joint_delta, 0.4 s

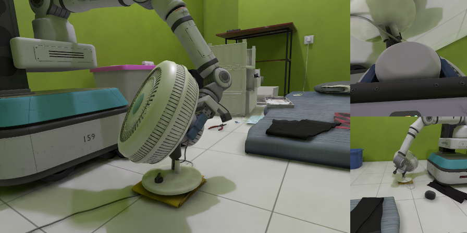R joints 75 88 62 129 -69 -6, 47 -572 148, -78 13 -61, -39 -87 31, 87. Torso joints 33. Camera -417 -866 309, 81 55 -19, 55 -83 -5

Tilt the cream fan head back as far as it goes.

R499501497500493498491
